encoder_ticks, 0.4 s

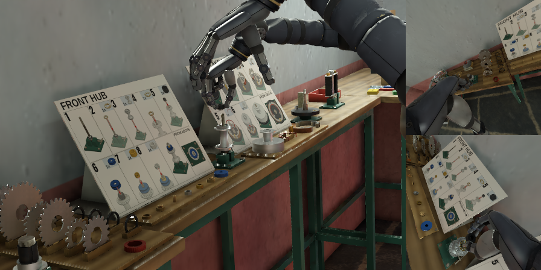R joints 93 70 -84 104 -104 64 -152, 568 -334 1027, 1 0 -100, 98 17 1, 16, tips 15 31 124, 23 60 125, 6 62 125, -10 42 56, -22 42 51. L joints 99 73 -58 113 85 -98 37, 464 352 1190, 0 0 -100, -100 0 0, 96, tips 15 12 123, 21 -106 124, 4 -106 125, -13 -107 122, -28 -104 102. Torso joints 670. Base. Camera 362 1483 1353, 14 -97 -22, -99 -13 -7
3103,2839,1089,3236,869,2776,318,16,15,31,124,23,60,125,6,62,125,-10,42,56,-22,42,51,3174,2882,1390,3330,3013,937,2467,96,15,12,123,21,-106,124,4,-106,125,-13,-107,122,-28,-104,102,670,0,0,2048

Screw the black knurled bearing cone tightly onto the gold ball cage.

3095,2859,1090,3235,876,2766,296,1,16,44,120,22,53,123,6,56,123,-11,42,56,-22,42,51,3174,2882,1390,3331,3013,936,2468,96,15,12,123,21,-106,124,4,-106,125,-13,-107,122,-28,-104,102,670,0,0,2048
